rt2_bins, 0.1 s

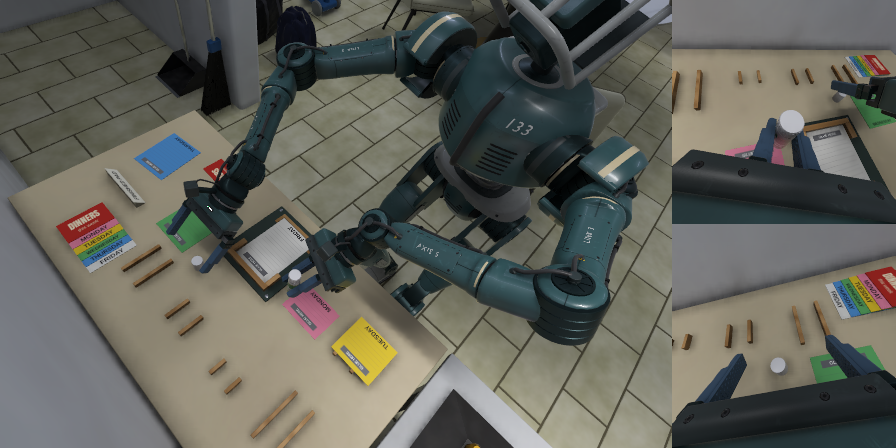R 696 -183 65, 75 12 -65, 17 -99 1, 110. L 568 16 106, 74 -18 -64, -24 -97 0, 22. Base. Camera 744 254 797, -40 -37 -84, -81 57 13

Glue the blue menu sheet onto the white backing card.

0 128 128 128 128 128 128 0 128 128 128 128 128 128 255 131 119 128
